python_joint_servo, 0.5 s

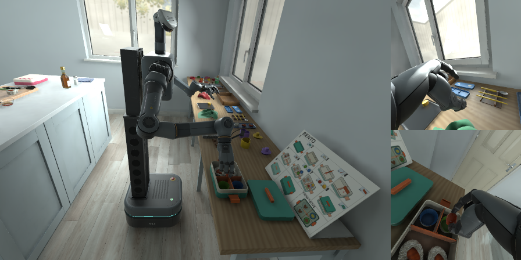R joints -13 54 -6 114 15 -99 116, 410 -521 108, 11 0 -99, -12 -99 -1, 14, tips 17 25 123, 25 66 125, 6 44 72, -13 40 65. L joints -27 72 -17 128 -33 -58 135, 488 381 205, 68 -1 -74, -53 -70 -47, 37, tips 17 -9 124, 27 -83 125, 6 -44 74, -13 -40 67. Torso joints 705. Base. Camera 166 -1185 669, 10 88 -46, 99 -7 8
right.servo_j([-0.235, 0.941, -0.096, 1.998, 0.260, -1.727, 2.021])
right.gripper.move(0.014)
right.move_thumb(0.017, 0.025, 0.123)
right.move_index(0.025, 0.066, 0.125)
right.move_middle(0.006, 0.044, 0.072)
right.move_ring(-0.013, 0.040, 0.065)
left.servo_j([-0.467, 1.257, -0.297, 2.233, -0.572, -1.019, 2.362])
left.gripper.move(0.037)
left.move_thumb(0.017, -0.009, 0.124)
left.move_index(0.027, -0.083, 0.125)
left.move_middle(0.006, -0.044, 0.074)
left.move_ring(-0.013, -0.040, 0.067)
torso.move(0.705)
base.move(0.000, 0.000, 0.000)

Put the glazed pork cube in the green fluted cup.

right.servo_j([-0.277, 0.931, -0.110, 1.968, 0.238, -1.689, 2.067])
right.gripper.move(0.011)
right.move_thumb(0.017, 0.026, 0.123)
right.move_index(0.025, 0.064, 0.124)
right.move_middle(0.006, 0.044, 0.073)
left.servo_j([-0.467, 1.256, -0.298, 2.232, -0.574, -1.019, 2.363])
left.move_thumb(0.016, -0.009, 0.124)
left.move_ring(-0.013, -0.040, 0.066)
